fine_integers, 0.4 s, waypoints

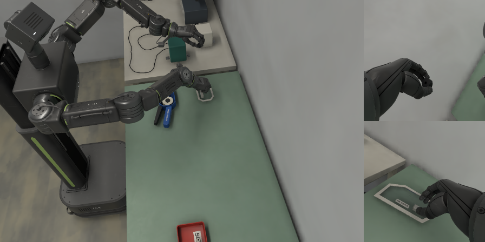R 683 34 49, 2 25 -97, 100 3 3, 17, tips 13 25 105, 20 54 106, 5 54 105, -8 34 56, -18 32 49. L 686 113 251, 63 -10 -77, -69 38 -62, 17, tips 12 -24 104, 20 -54 105, 5 -53 105, -9 -36 47, -18 -35 43. Base. Camera 538 -912 1080, 2 60 -80, 99 -12 -6
68286,3398,4874,-20604,-21323,-2933,1707,1280,2453,10454,1963,5409,10583,500,5431,10489,-804,3381,5570,-1804,3228,4948,68600,11347,25089,-13847,21452,-6191,1711,1244,-2363,10423,2023,-5364,10493,529,-5304,10519,-887,-3596,4718,-1831,-3472,4278,0,0,0

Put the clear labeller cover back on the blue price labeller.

68160,3512,2874,-20590,-21324,-3043,2198,1280,2153,10454,1963,5609,10483,500,5631,10489,-805,3383,5584,-1772,3232,4883,68619,11352,25075,-13843,21451,-6180,211,1309,-3758,10027,1888,-4667,10288,511,-4643,10245,-906,-3619,4709,-1798,-3474,4275,-7,3,0
